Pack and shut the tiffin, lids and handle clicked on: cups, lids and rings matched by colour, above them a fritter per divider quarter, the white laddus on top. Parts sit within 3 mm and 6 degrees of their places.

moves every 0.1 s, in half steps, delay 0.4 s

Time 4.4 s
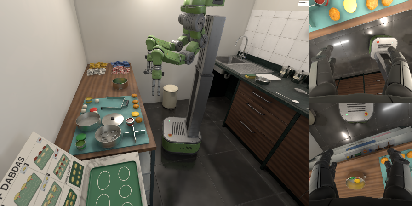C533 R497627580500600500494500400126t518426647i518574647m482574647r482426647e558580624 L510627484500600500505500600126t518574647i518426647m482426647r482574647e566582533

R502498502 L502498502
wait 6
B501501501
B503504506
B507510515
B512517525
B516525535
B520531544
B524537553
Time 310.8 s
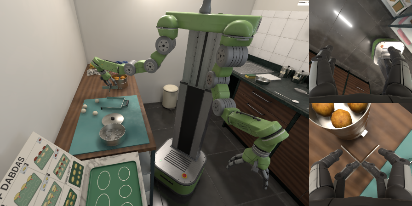C533 R406653561525592532579500438086t519449647i518551647m482511647r482489648e464597516 L612659344500600500420500561126t518574647i518426647m482426647r482574647e604618418

R540494600500496500500
R542520598
R537522586502498500500
R528522567502498500500
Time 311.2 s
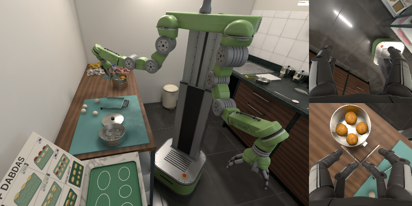C533 R410632571524592532581500441086t519449647i518551647m482511647r482489648e465588522 L612659344500600500420500561126t518574647i518426647m482426647r482574647e604618418

R520514550
R516508534
R513504523500498502500
R508504513
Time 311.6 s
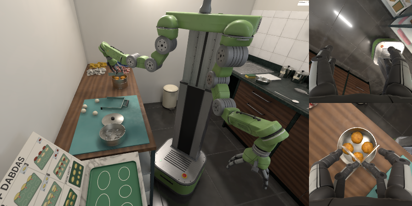C533 R418636591524591533582499442086t519449647i518551647m482511647r482489648e468591531 L612659344500600500420500561126t518574647i518426647m482426647r482574647e604618418

R505502509
R505498505502500500500
R504500503
hold
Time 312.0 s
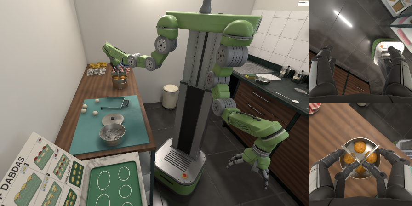C533 R420639598523592533582500443086t519449647i518551647m482511647r482489648e469591533 L612659344500600500420500561126t518574647i518426647m482426647r482574647e604618418

hold
hold
R504508503493500505500
R507518505485500510500
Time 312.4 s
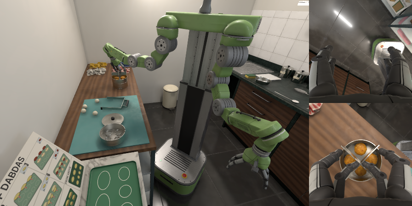C533 R421639599523591534582500443086t519449647i518551647m482511647r482489648e469591534 L612659344500600500420500561126t518574647i518426647m482426647r482574647e604618418

R507520505487500510500
R504512503
R504506502
R506502501
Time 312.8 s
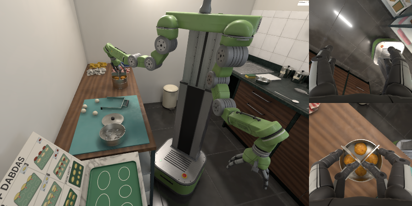C533 R421642599520594528582499443086t519449647i518551647m482511647r482489648e470592535 L612659344500600500420500561126t518574647i518426647m482426647r482574647e604618418

R504502500506500497500
R500506496509500495500
R497510494509500493500
R500510496507500493500
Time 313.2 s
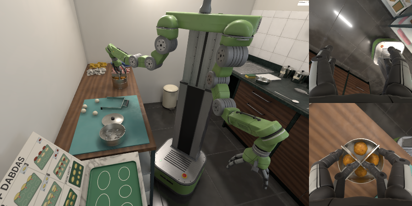C533 R422643600519594527582500443086t519449647i518551647m482511647r482489648e471593536 L612659344500600500420500561126t518574647i518426647m482426647r482574647e604618418

R500514498506500497500
R502520498
R504522498
R504522500
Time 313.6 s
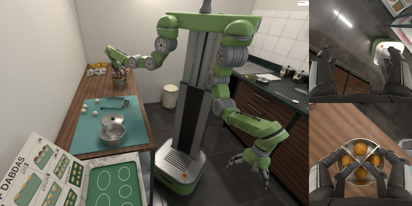C533 R421646599523592533582499443086t519449647i518551647m482511647r482489648e469594534 L612659344500600500420500561126t518574647i518426647m482426647r482574647e604618418

R502518500
R500512500
R502506500
R502504500
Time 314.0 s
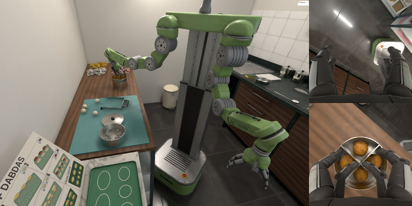C533 R421650599523591534582500443086t519449647i518551647m482511647r482489648e470596533 L612659344500600500420500561126t518574647i518426647m482426647r482574647e604618418

hold
hold
hold
Rm500503500r500497500
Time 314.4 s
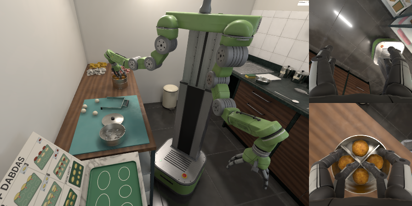C533 R421653599523591534582500443086t519449647i518551647m482511647r482489648e470597533 L612659344500600500420500561126t518574647i518426647m482426647r482574647e604618418

Rm500504500r500495500
Rm500505500r500494500
Rr500497500
Rm500501500r500500499
Rr500502500
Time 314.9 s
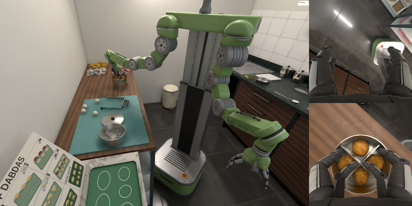C533 R421653599523591534582500443086t519449647i518551647m482513647r482486648e470597533 L612659344500600500420500561126t518574647i518426647m482426647r482574647e604618418

Rm500499499r500502499
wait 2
R504472500
R503448494
R507444461498500500500
R513460422496500500500
